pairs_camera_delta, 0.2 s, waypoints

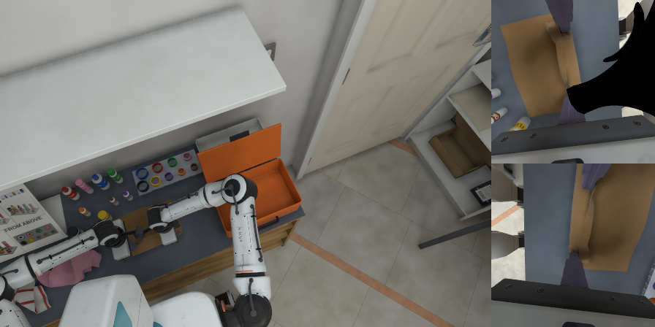R -278 276 1259, 1 40 92, -36 -85 38, 0. L -426 318 1223, 1 41 91, 36 85 -39, 0. Base. Camera 1281, -1 -40 -91

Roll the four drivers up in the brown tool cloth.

R: position x=-6 y=-12 z=+7 rotation rx=+0.0 ry=-0.1 rz=+0.0 grip=+2 | L: position x=-6 y=-14 z=+6 rotation rx=+0.1 ry=+0.0 rz=+0.0 grip=+1 | base forward=+0 left=+0 turn_left=+0.0
